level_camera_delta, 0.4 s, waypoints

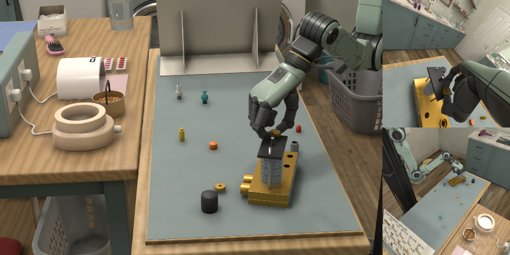R 166 667 1303, -3 100 -1, -88 -3 -47, 7, tips 16 37 129, 29 72 131, 8 54 90, -14 50 79. Base. Camera 808, -1 44 90, 100 3 0

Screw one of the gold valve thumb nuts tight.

R500500498500500500499t506497499i494501499m500500499r500500499 B500500500
